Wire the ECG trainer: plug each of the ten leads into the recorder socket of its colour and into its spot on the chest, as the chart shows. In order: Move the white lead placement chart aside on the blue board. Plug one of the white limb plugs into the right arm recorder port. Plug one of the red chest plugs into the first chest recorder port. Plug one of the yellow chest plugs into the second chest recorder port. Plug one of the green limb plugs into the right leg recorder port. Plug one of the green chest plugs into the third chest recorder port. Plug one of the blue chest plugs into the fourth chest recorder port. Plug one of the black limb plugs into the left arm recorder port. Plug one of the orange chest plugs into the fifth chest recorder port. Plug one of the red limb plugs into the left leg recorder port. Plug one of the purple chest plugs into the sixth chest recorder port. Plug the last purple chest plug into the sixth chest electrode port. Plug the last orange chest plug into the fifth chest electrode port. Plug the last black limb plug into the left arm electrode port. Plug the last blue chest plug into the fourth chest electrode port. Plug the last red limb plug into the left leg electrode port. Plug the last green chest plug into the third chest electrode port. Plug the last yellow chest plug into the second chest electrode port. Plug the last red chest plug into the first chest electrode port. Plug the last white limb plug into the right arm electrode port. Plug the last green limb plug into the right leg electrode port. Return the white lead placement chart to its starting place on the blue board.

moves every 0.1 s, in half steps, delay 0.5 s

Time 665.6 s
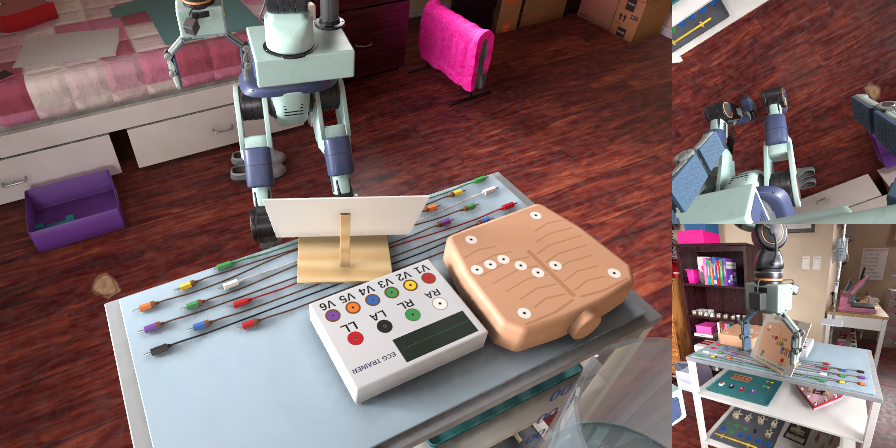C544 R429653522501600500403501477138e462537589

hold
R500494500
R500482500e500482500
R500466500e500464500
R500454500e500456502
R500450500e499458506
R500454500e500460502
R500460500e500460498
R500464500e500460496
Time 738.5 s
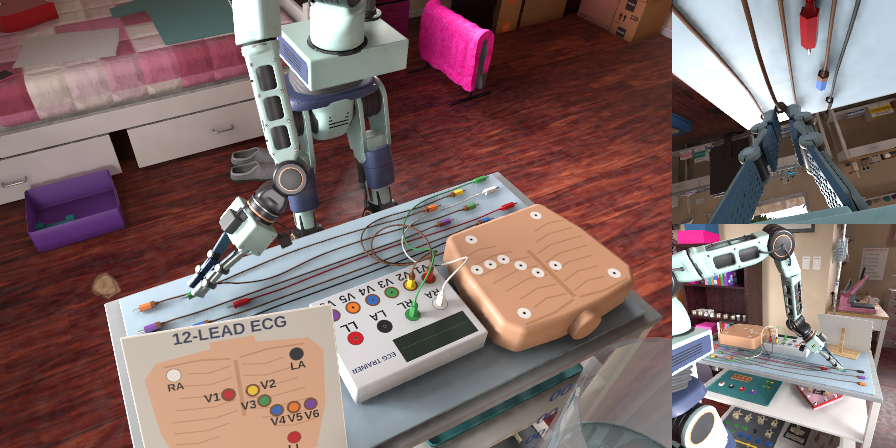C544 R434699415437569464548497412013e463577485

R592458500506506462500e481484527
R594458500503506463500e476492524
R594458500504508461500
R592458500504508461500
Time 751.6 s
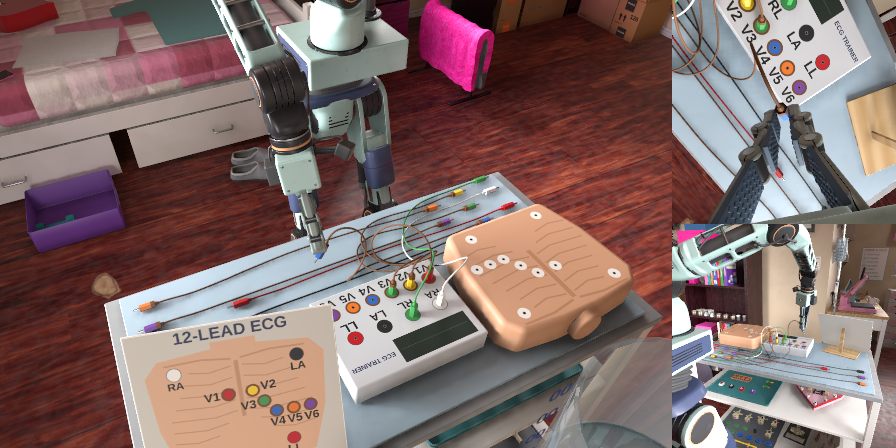C544 R493666411522596485513482402013e446570499

R542558486515504471500
R543572489514504477500e519594473
R533568494508504488500e511582485
R523554499501502496500
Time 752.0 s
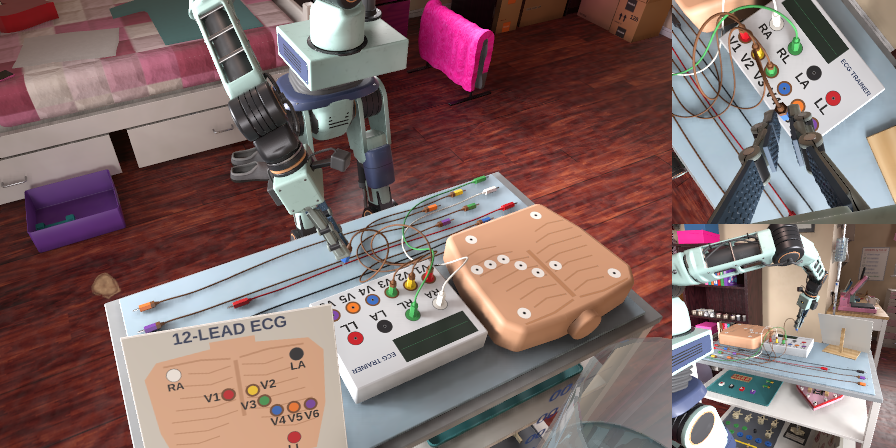C544 R502669409545589495506492401013e444583495

R511528499
R504510501
hold
hold
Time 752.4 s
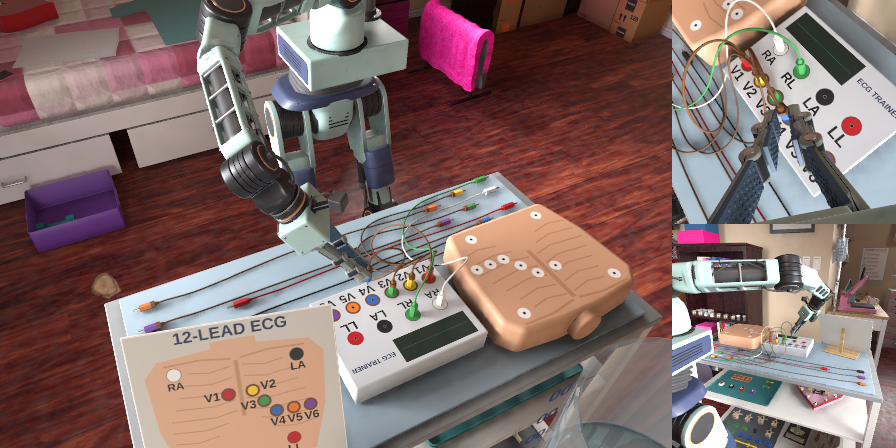C544 R511681406561579504503503400013e447602488

R498508499503500499500
R496518499
R498520499503500499500
R500514500
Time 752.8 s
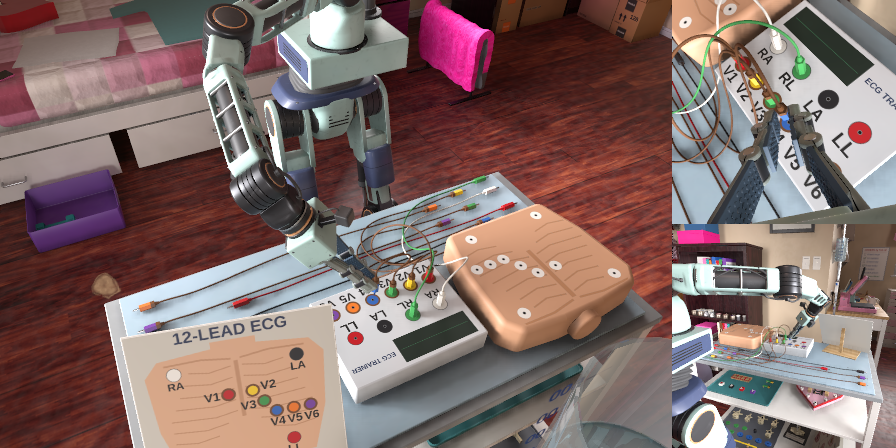C544 R514687406562579503502502400013e448609487

R500512500
R500512500
R500510500
R500510500
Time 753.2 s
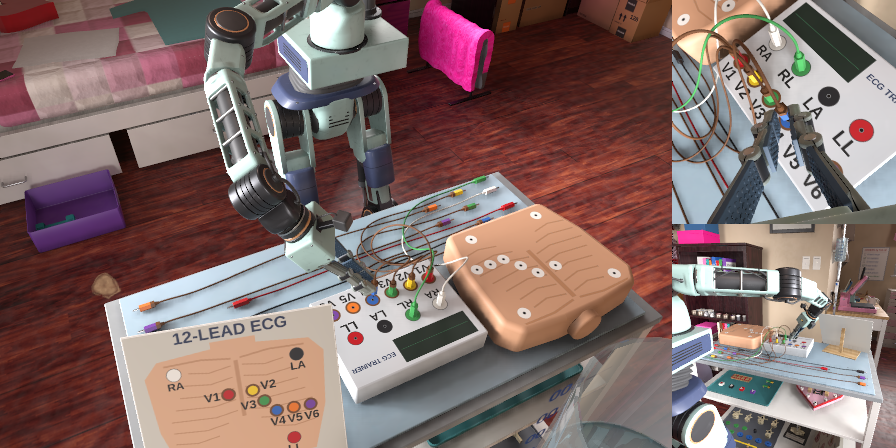C544 R513689406562578504502504400013e449611486

hold
hold
hold
hold
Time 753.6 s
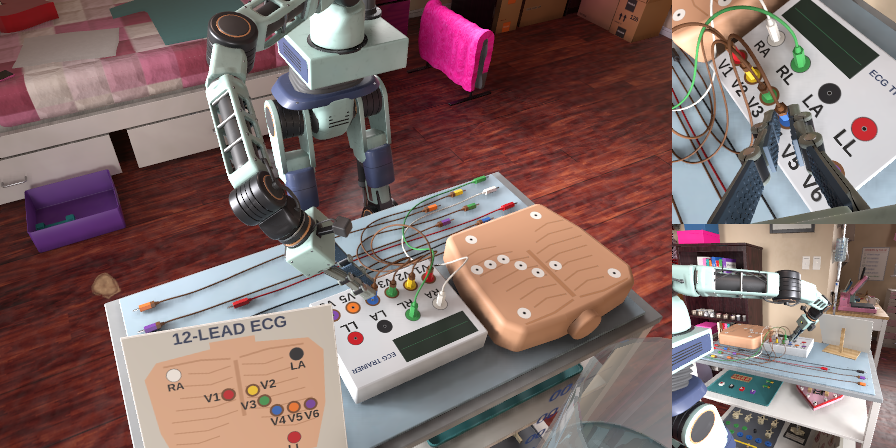C544 R513692406562578504502504400013e450613486

R500512500
R500520500
R500524500
R497530501
R497532501
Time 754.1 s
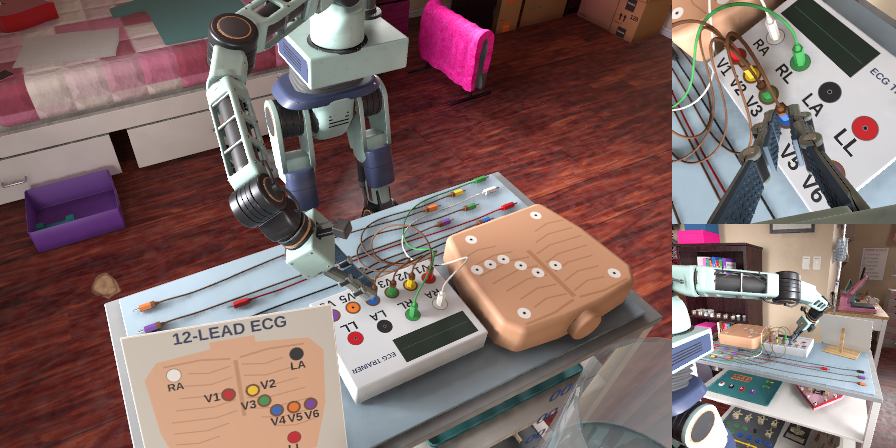C544 R513692406563578504502504400013e450613486

R498530499
hold
R500528500
R500520500
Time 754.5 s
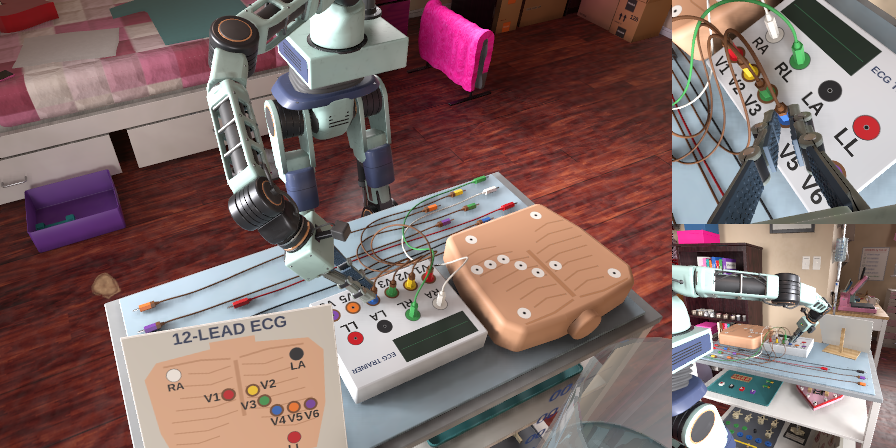C544 R513694406563577504502504400013e450615486

R502512501
R502504501
R502500501
R502498501
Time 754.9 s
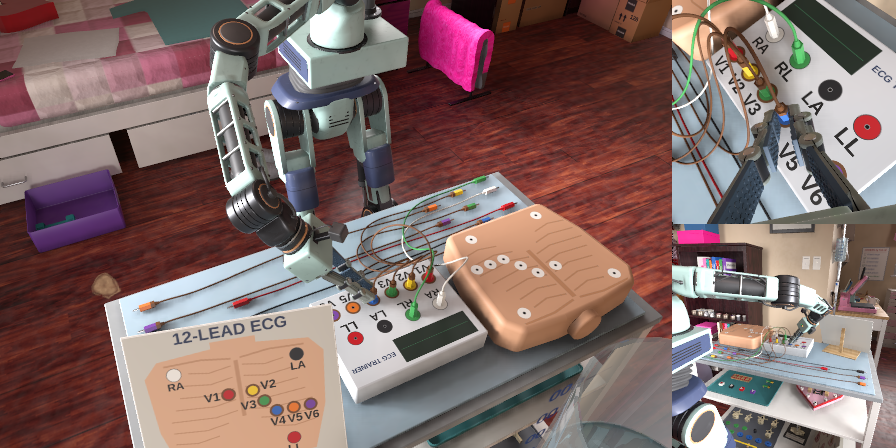C544 R513695406565576504502503400013e450616486

hold
hold
R502498501500500500510
R502498501500500500508
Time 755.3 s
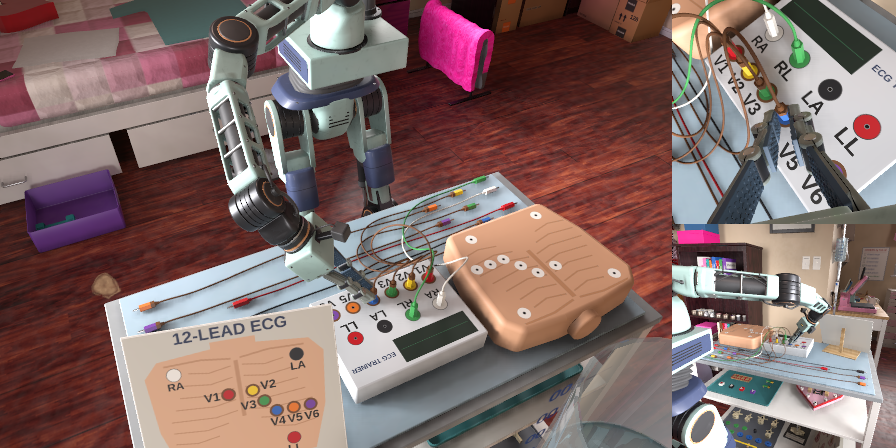C544 R513694406563578504502504400013e450615486

hold
hold
hold
hold
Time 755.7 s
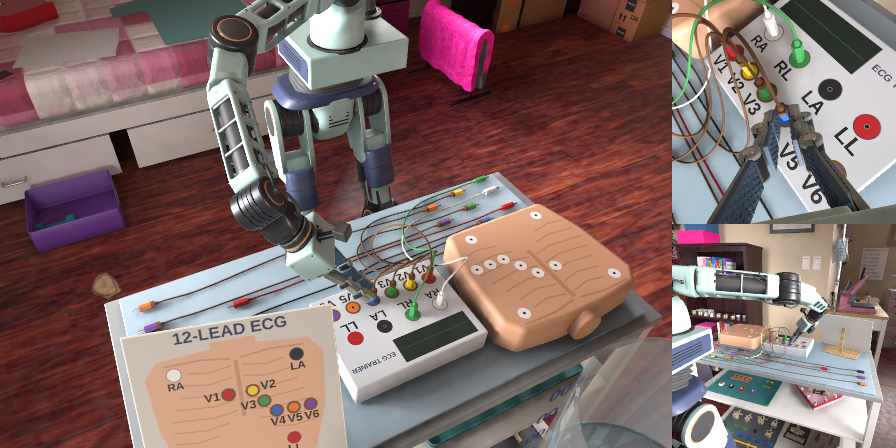C544 R513694406562578504502504400013e450614486

R490476499
R480448498
R467422498498498506500
R459416497496498511500
R456434494491496522500
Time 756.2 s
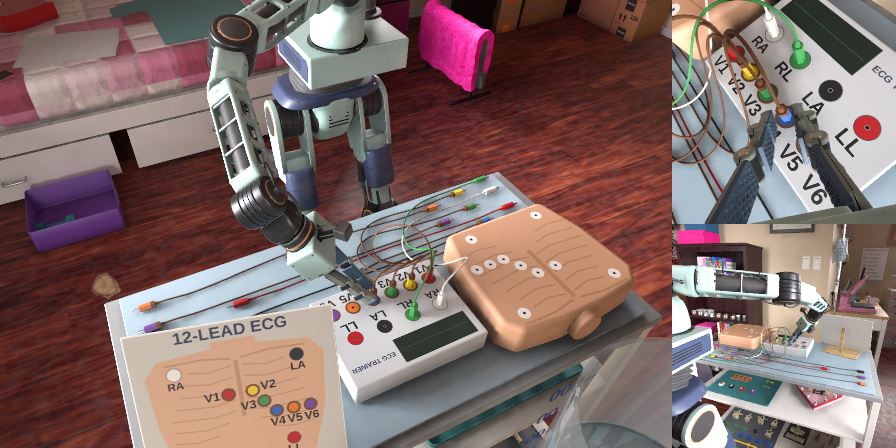C544 R513694406562578504502504400021e450614486

R454464494488494530500
R460484494489494534500
R463494492489494536500
R464500493487494534500
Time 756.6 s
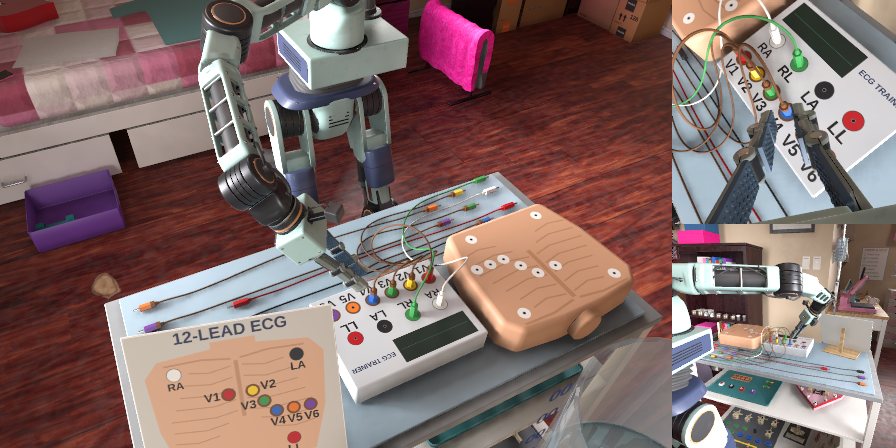C544 R508682406560580503502502400021e448608487

R464500493487496534500
R464500495487496536500
R466498494487494536500
R464500493487494534500
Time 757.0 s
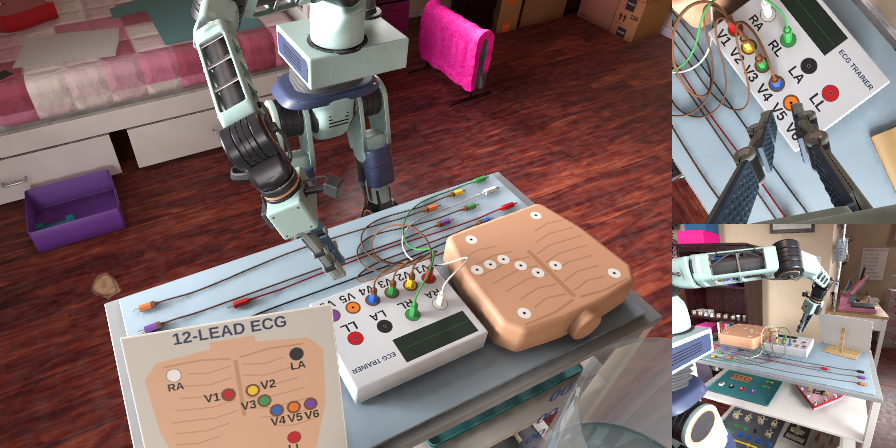C544 R499674405540591498506495400021e447593489

R463500492487494534500e520464502
R460500494487494534500
R460502494489494536500
R458504493489494536500
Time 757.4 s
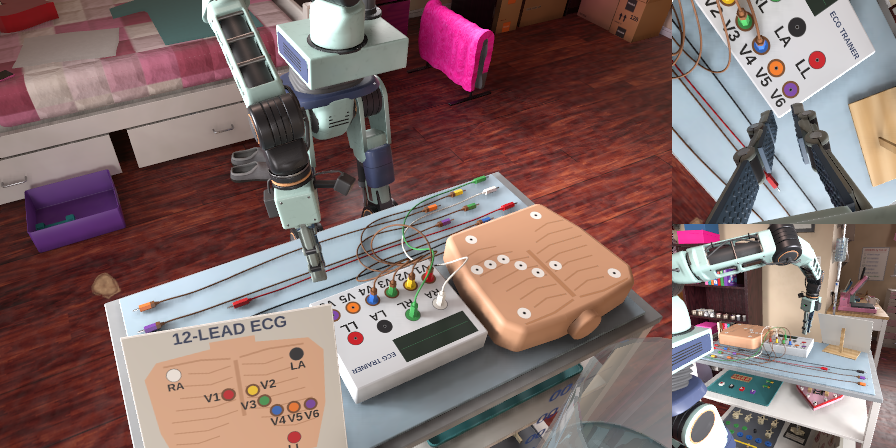C544 R491675403516598490512488402021e450582490

R456504492489494536500
R450506493489494534500
R448508492491494535500
R442514492493494536500
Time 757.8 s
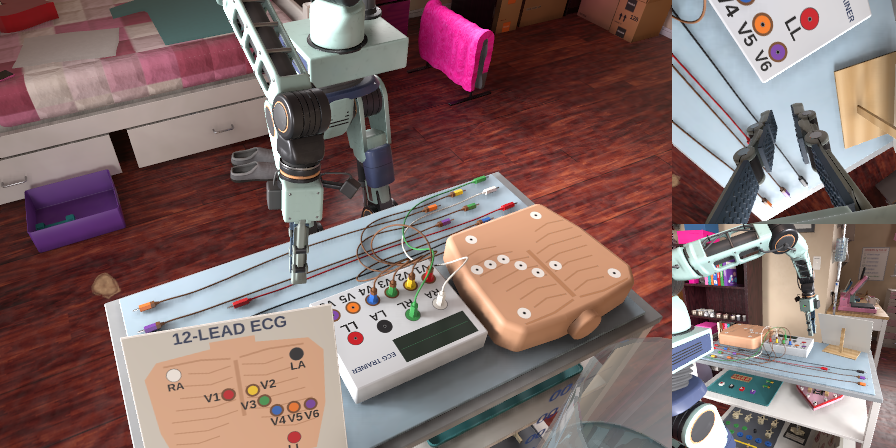C544 R482675402492598480521482404021e455574490

R434516490494494538500
R423524490496494539500e517528478
R415530490499494535500
R407538489502494534500
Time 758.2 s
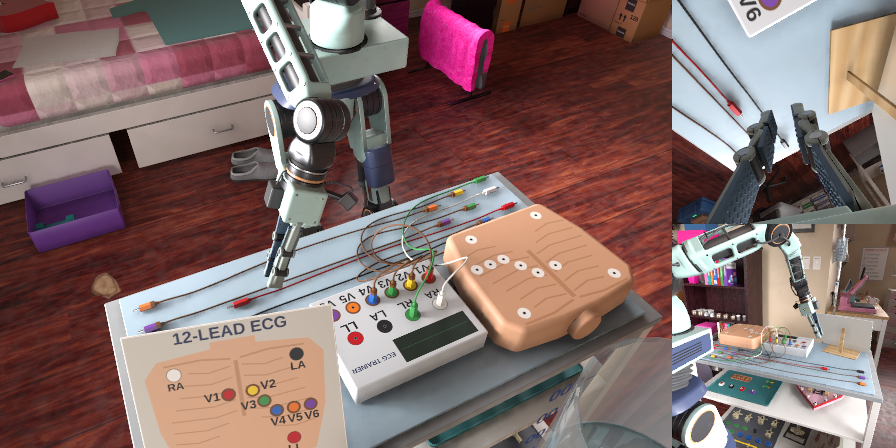C544 R472676400468590471530481407021e462568489

R406544487504494535500
R418562487504496528500
R435576488502498520500
R457572491501498511500
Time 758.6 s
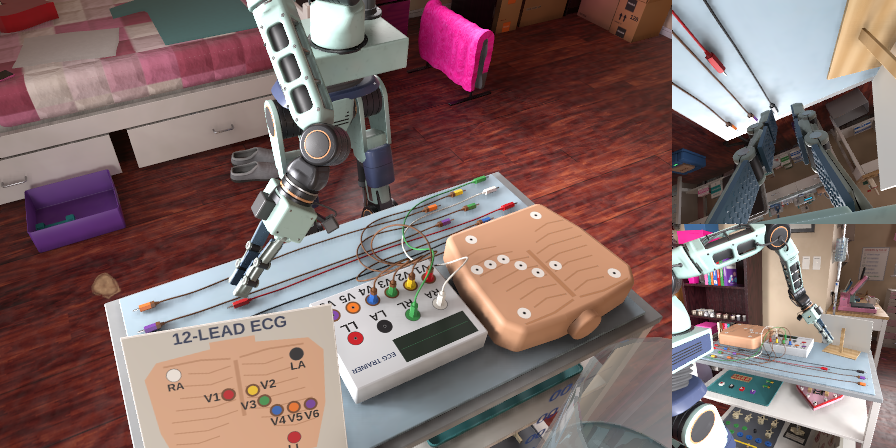C544 R457681398446577466539488409021e467571486

R477556493
R490532497
hold
hold
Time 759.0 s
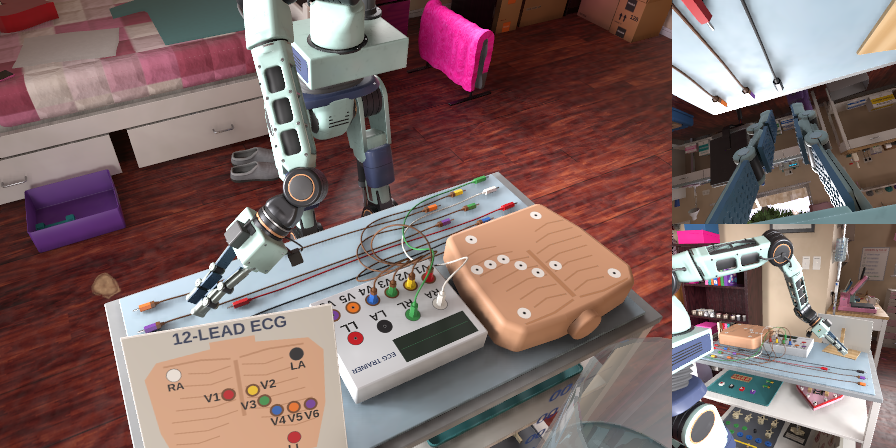C544 R438692395431564466544499410021e469583480

hold
R483508493
R464514482
R450524478
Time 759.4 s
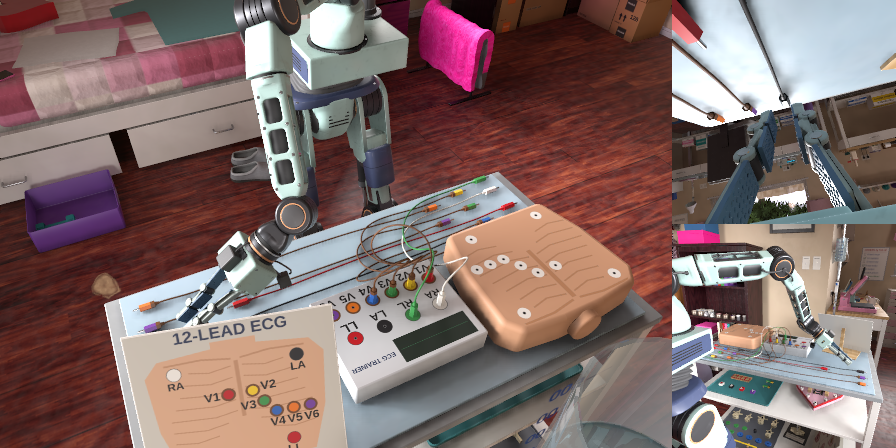C544 R433702394429562465545501410021e469594477

R449528475497498501500
R466532483
R484530491
R497518497
hold
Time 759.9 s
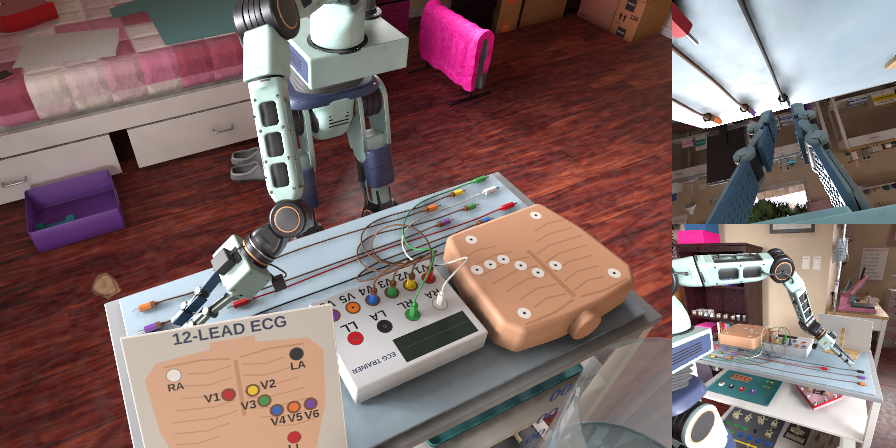C544 R430703392430562465544501410021e468597477

R500500500500500500500
R500500500500500500479
hold
hold
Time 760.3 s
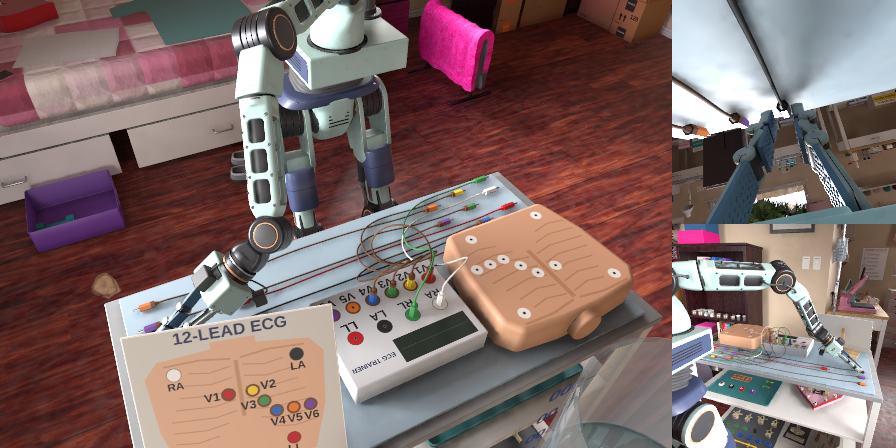C544 R422710388430561465545500411021e467606477

hold
hold
hold
hold
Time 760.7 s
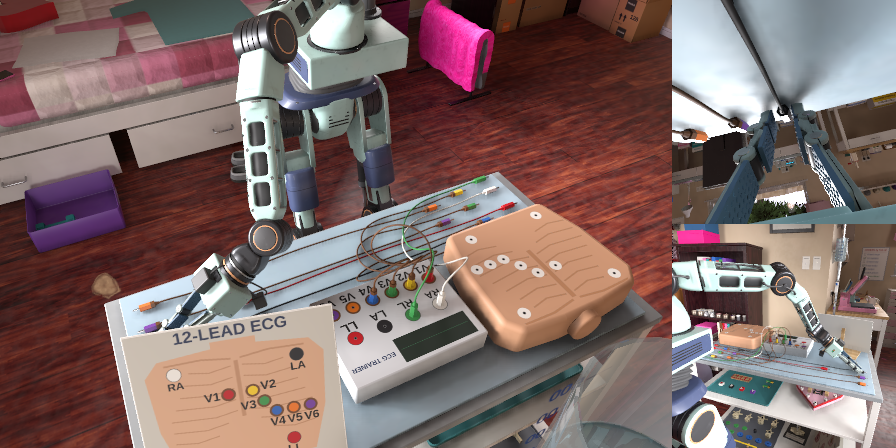C544 R422710388429561464545500411019e467607477

hold
R504472501502502494500
R508440502502506486500
R515412507503508478500
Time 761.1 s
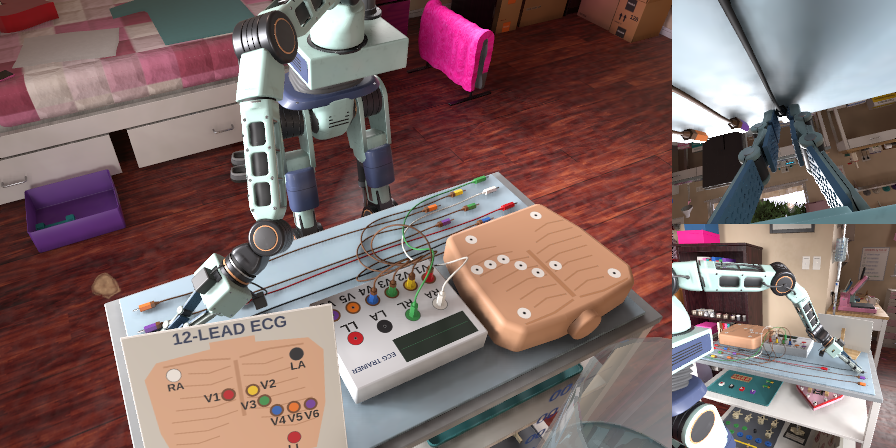C544 R422710388430561464545500411013e467607477

R524402512502510473500
R538398514501510469500
R553402519502510467500e466418542
R566414523503510465500
R576424526501510465500
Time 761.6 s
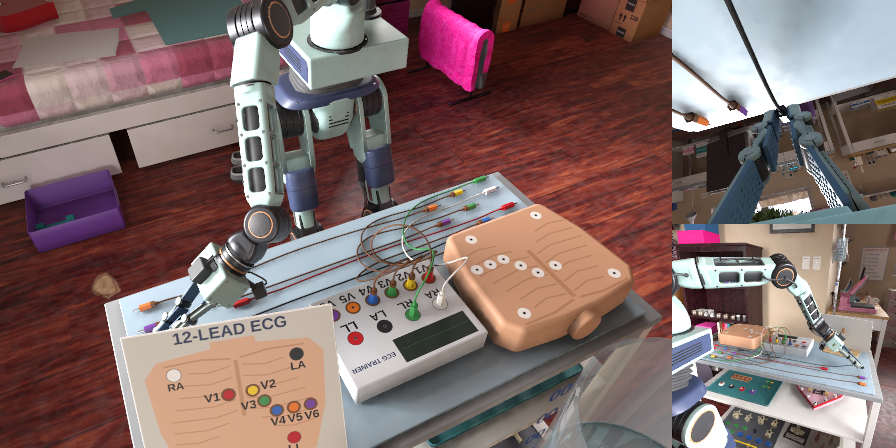C544 R423702388433566467543498410013e465601478

R581426528499510464500
R583428528499510464500
R586428527501510465500
R584428527501510465500
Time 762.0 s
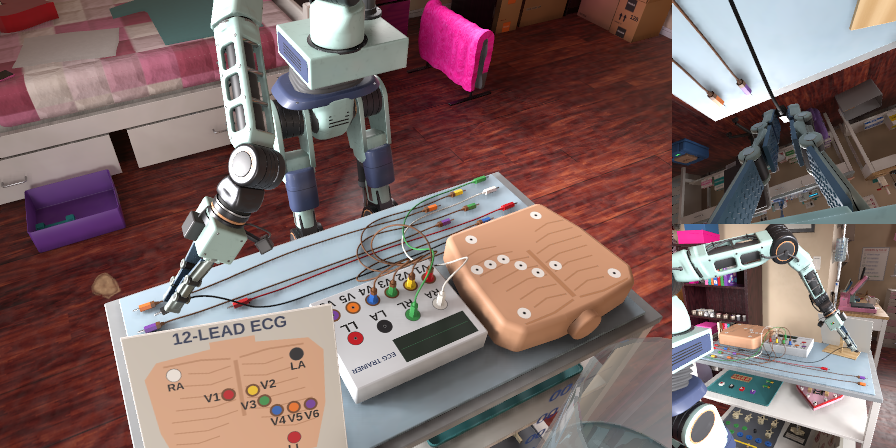C544 R433681392448580471535490407013e458581485

R586426527499510464500
R583428528499510464500
R586432527499510462500e481478534
R587436523501510463500e478488529
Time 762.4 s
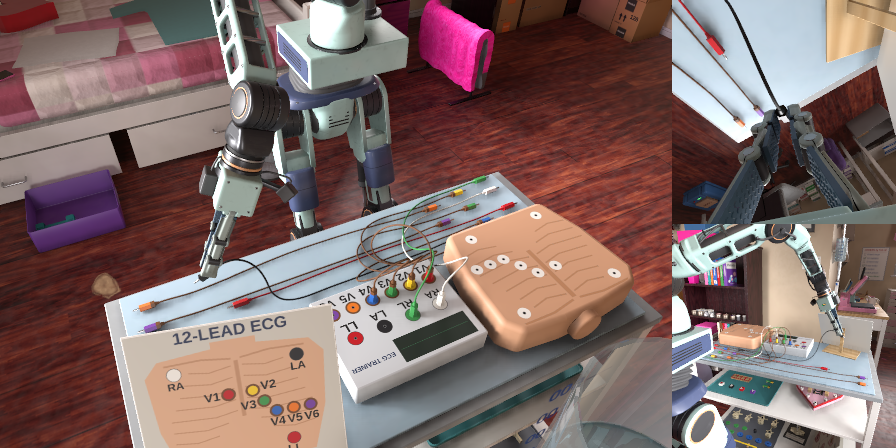C544 R450665398468591473524481405013e454567494

R585452516502510461500e480500517
R584472508504510461500
R578498499506510462500
R574518490508510461500
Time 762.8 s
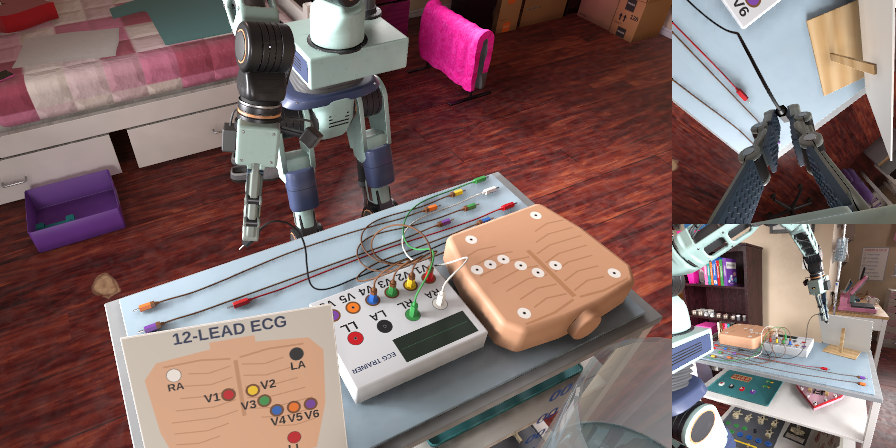C544 R468649404490596474512475404013e452558502

R569544480510510461500
R565564472511510464500
R561582467513510466500
R555590465512510468500
